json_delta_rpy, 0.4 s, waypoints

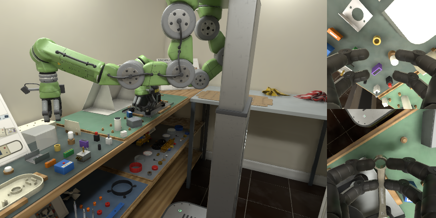R 357 -71 875, -7 1 -100, 48 87 -3, 13, tips 18 -15 130, 18 14 130, -18 11 130, -18 -12 130. L 496 390 948, 1 -2 -100, 71 -71 3, 35, tips 18 26 131, 18 -25 131, -18 -26 131, -18 25 130. Base. Camera -211 956 1248, 39 -87 -29, -91 -41 2

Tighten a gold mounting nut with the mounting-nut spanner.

{"right": {"position": {"x": 6.1, "y": -1.7, "z": 0.2}, "rotation": {"roll": 0.0, "pitch": -0.1, "yaw": 0.1}, "grip": 0.00, "thumb": {"thumb_x": 0.4, "thumb_y": 9.0, "thumb_z": -5.7}, "index": {"index_x": 2.0, "index_y": -15.0, "index_z": -9.1}, "middle": {"middle_x": 2.0, "middle_y": -14.9, "middle_z": -10.0}, "ring": {"ring_x": 2.0, "ring_y": 16.1, "ring_z": -9.0}}, "left": {"position": {"x": 0.1, "y": 0.0, "z": -0.1}, "thumb": {"thumb_x": 0.0, "thumb_y": -0.1, "thumb_z": 0.0}, "index": {"index_x": 0.0, "index_y": -0.2, "index_z": 0.1}, "middle": {"middle_x": 0.0, "middle_y": -0.1, "middle_z": -0.1}, "ring": {"ring_x": 0.0, "ring_y": -0.4, "ring_z": 0.5}}}
